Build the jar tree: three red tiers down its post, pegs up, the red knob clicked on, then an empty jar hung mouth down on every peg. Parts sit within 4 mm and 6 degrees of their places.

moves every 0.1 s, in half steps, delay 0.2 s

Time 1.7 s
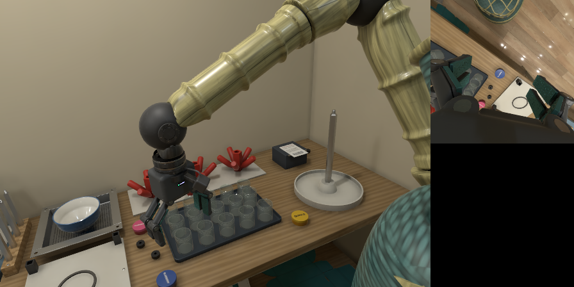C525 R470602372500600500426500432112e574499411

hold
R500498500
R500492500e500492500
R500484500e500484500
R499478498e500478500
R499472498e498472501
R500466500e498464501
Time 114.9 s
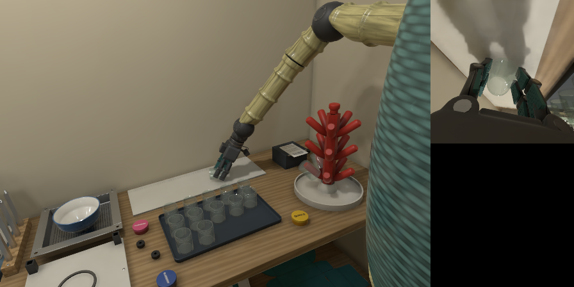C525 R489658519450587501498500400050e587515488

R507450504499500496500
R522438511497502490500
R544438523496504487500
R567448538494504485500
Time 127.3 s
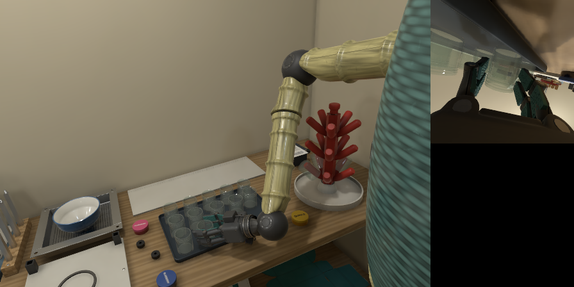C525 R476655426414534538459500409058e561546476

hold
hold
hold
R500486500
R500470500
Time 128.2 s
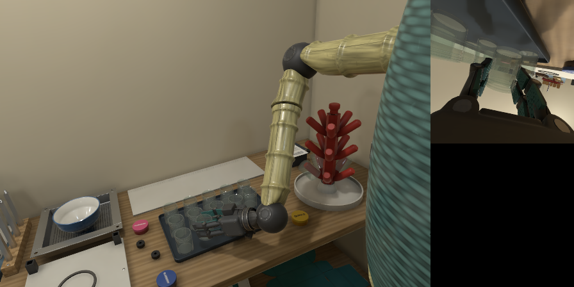C525 R476647426416537539457497410050e562541477

R498458523468516490500
R500462529468516490500
R499466535468516490500
R501472539470516488500
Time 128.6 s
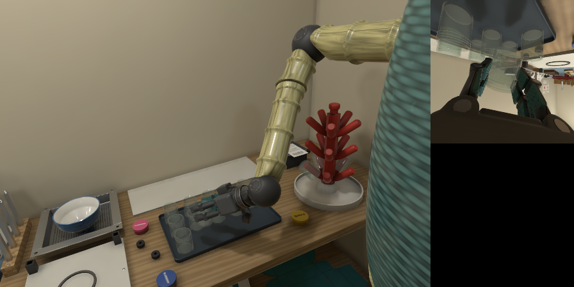C525 R476637431423551538446481418050e570529482

R502476543470518488500
R502478545470520488500e541456512
R503482549470518488500
R504482553470518488500
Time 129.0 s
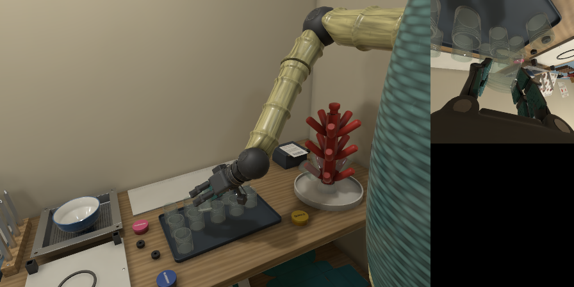C525 R476631440433566534434468432050e579518486

R505486555472520487500
R507488556472522487500
R508490558473522487500
R509490562473522485500e509448493
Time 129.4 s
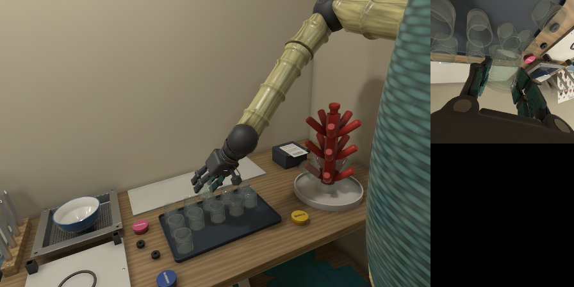C525 R477628452444578527422461452050e587508487

R511494563473522485500
R512496565473522487500
R513498569473524487500
R514500571473524487500e495468491
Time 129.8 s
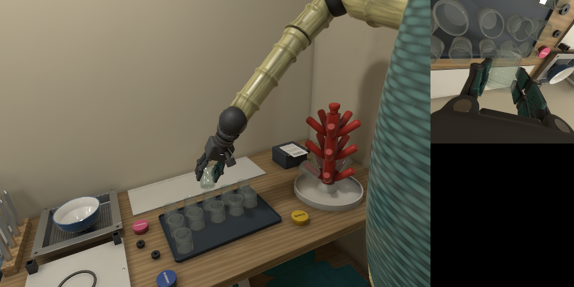C525 R479626464455587519412461471050e589497486

R516502572476526488500e511494501
R518506574476526488500
R523510575476526488500
R523512575476526488500
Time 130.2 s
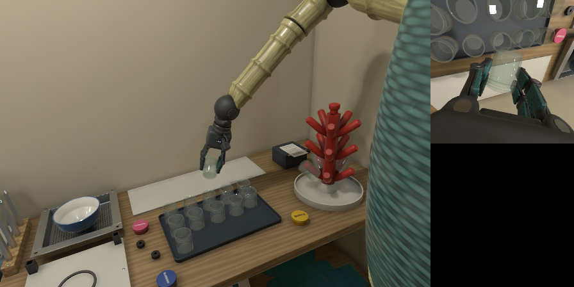C525 R483626482467594507406467499050e589491484

R523516577476528490500
R524518578477528492500
R528524577477528492500
R528530577479530491500
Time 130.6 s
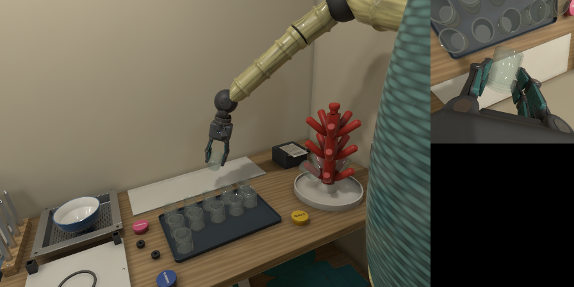C525 R488630499476597495405477523050e597501488

R530538577479530493500
R529544573482530495500
R528554563482530495500
R522560550482528497500
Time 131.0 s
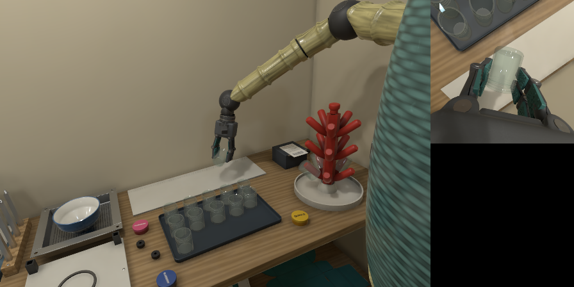C525 R494637517479596483412489547050e601515490

R515566531487522497500
R509564516493516498500e482548495
R504554505498510499500e480536495
R499540498
